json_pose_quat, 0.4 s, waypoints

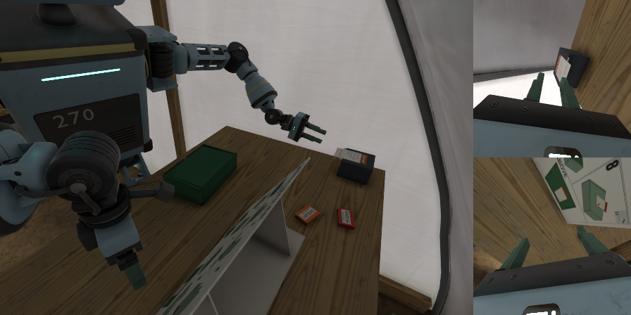R 519 -100 170, 0 0 -100, 99 -13 0, 94. L 500 659 134, 95 25 -18, -17 -3 -98, 32. Base. Camera 813 -122 544, -59 58 -56, 70 72 1
{"right": {"position": [0.519, -0.100, 0.170], "rotation": [0.002, -0.751, -0.660, 0.000], "gripper": 0.094}, "left": {"position": [0.500, 0.659, 0.134], "rotation": [0.510, -0.605, 0.472, -0.389], "gripper": 0.032}, "base": [0.000, 0.000, 0.000]}

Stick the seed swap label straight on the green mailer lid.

{"right": {"position": [0.519, -0.100, 0.169]}, "left": {"position": [0.510, 0.676, 0.127], "rotation": [0.510, -0.606, 0.471, -0.388]}}
